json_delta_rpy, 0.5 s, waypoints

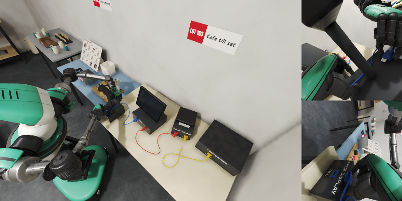R 327 256 99, 34 52 -78, -83 56 1, 16, tips 14 25 124, 15 69 126, 6 44 74, -10 40 66, -22 39 59. L 413 340 106, 17 -32 -93, -53 77 -36, 14, tips 14 -27 124, 15 -68 126, 6 -44 74, -10 -40 66, -22 -39 59. Base. Camera 712 -384 963, -2 68 -74, 100 5 2

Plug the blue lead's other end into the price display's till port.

{"right": {"position": {"x": -1.7, "y": -3.2, "z": -2.5}, "rotation": {"roll": -0.1, "pitch": 0.1, "yaw": 1.4}, "grip": 0.13, "thumb": {"thumb_x": 1.4, "thumb_y": 4.6, "thumb_z": -0.5}, "index": {"index_x": 0.4, "index_y": -6.0, "index_z": -1.5}, "middle": {"middle_x": 0.0, "middle_y": 0.0, "middle_z": 0.1}, "ring": {"ring_x": 0.0, "ring_y": 0.1, "ring_z": 0.2}, "little": {"little_x": 0.2, "little_y": 0.0, "little_z": 0.0}}, "left": {"position": {"x": -1.6, "y": -2.7, "z": -15.6}, "rotation": {"roll": -0.8, "pitch": 0.4, "yaw": -0.3}, "grip": 0.37, "thumb": {"thumb_x": 6.5, "thumb_y": 21.8, "thumb_z": 2.2}, "index": {"index_x": -0.1, "index_y": 0.2, "index_z": 0.0}, "middle": {"middle_x": -0.1, "middle_y": -0.1, "middle_z": -0.4}, "ring": {"ring_x": 0.0, "ring_y": -0.1, "ring_z": 0.2}, "little": {"little_x": 0.7, "little_y": 0.2, "little_z": -0.9}}, "base": {"forward": 0.0, "left": 0.1, "turn_left": 0.0}}
